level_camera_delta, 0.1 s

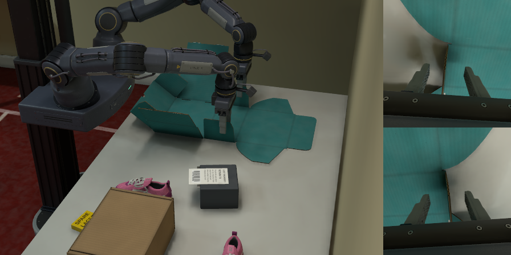R 96 976 1592, 0 100 3, -28 3 -96, 60. L 170 975 1836, -1 100 -3, -28 -4 -96, 60. Base. Camera 1046, -1 53 85, 100 2 0

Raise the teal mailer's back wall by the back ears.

R499501500500500499460 L500500500500500500490 B500500500
